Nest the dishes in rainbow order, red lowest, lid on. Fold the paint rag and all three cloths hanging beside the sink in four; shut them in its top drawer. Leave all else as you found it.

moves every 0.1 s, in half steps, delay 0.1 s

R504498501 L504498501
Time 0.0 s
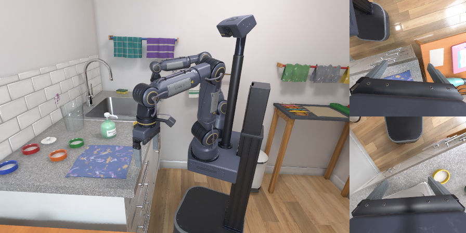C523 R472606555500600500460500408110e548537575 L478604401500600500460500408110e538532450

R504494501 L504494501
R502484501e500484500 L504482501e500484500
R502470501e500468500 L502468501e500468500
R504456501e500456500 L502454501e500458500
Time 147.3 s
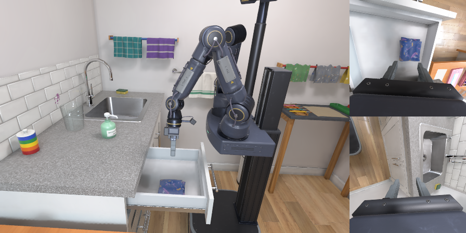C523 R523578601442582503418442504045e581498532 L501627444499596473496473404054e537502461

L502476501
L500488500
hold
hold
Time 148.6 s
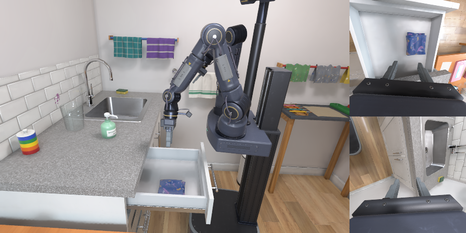C523 R533578611443582509419442512045e584498536 L496623457496596473486472405054e538500468

B496488439
B496487434
B496486428
B496485424
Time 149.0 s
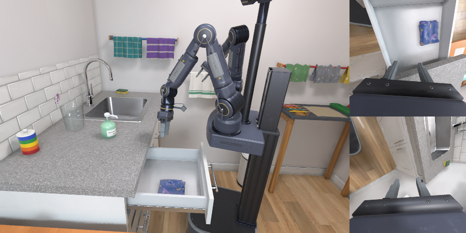C523 R553578625445582519423442526045e590498543 L489623480492596474470472409054e533500483

B496484422
B496484420
B495484417
B495483414
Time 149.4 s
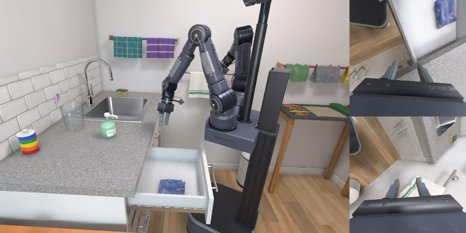C523 R578578638450582529430442541045e599498551 L487623508487596476452472417054e530500505

B495483418
L502498499 B495484419
B495484418
B496485421
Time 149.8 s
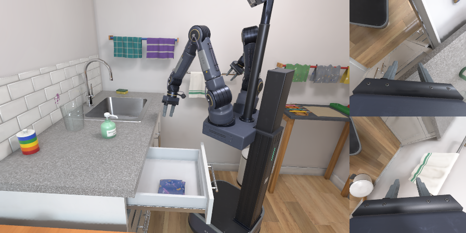C523 R617578645460582542444442559045e611498556 L493623547480596480431472433054e533500529

B496485425
B496486430
B497487435
B497488440
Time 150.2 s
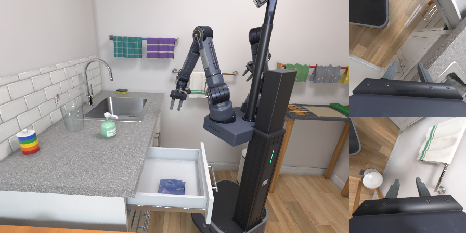C523 R645578644470582549457442569045e623498557 L504623572477596485419472448054e541500549

B497490448
B497491454
B498492461
B499494469
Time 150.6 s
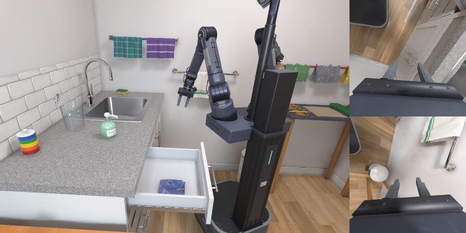C523 R669578639478582554469442576045e631498557 L517623592475596489411472463054e549500562

B499496478
B499497486
hold
hold
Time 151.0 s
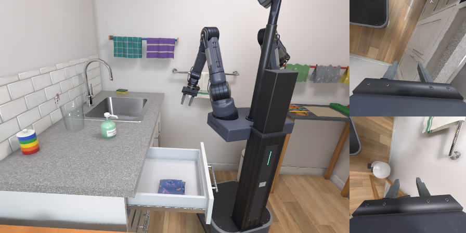C523 R680578635483582555476442578045e635498557 L525623601474596491408472471054e553500568

hold
hold
hold
hold
L501500502502502499500
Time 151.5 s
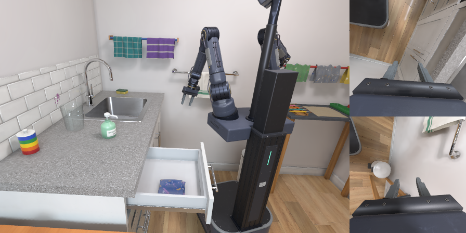C523 R680578634483582555476442578045e635498557 L525623601474596491408472471054e553500568

L505500512505508497500
L512500524508518494500
L518498540515528492500
L522496556522538490500
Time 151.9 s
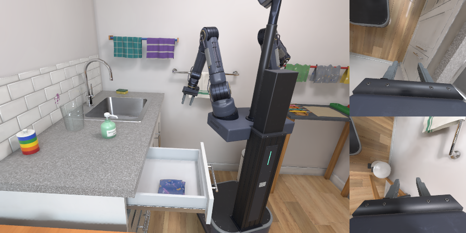C523 R680578634483582555476442578045e635498557 L526623604476597496406475476054e552500567

L525490567527546491500
L527478580533552493500e477498479
L531464590540558497500e476498474
L531448596547560503500e473498470
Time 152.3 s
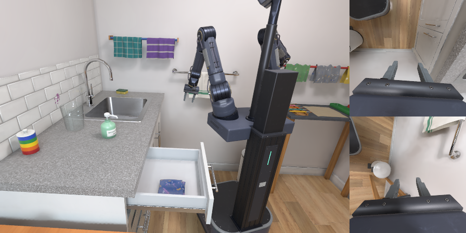C523 R680578634483582555476442578045e635498557 L532620621486596525402483509054e547500563

L528432599551562510500e472500465
L526412599557562520500
L521392593562558530500
L519380580563552535500e480498461
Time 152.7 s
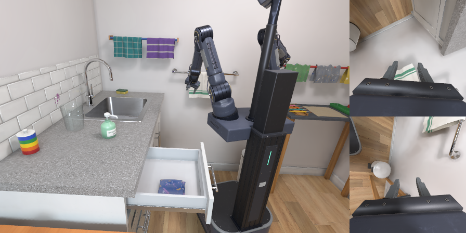C523 R680578634483582555476442578045e635498557 L537607640496581559414467539054e542499556

L515368571563546541500e479500459
L507362556564536547500e484498460
L507360541561528550500e490498464
L504360528558522552500e493498465
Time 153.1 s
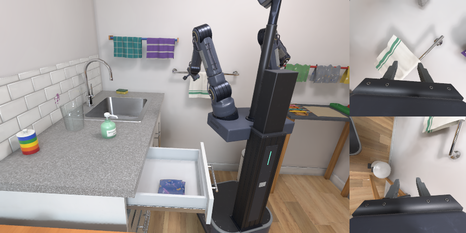C523 R680578634483582555476442578045e635498557 L539577657502541591449422537054e539499548

L502372515553514548500e496498470
L501382504548508545500e499498475
L501400498541504539500e500498479
L502420494532502532500e501500484
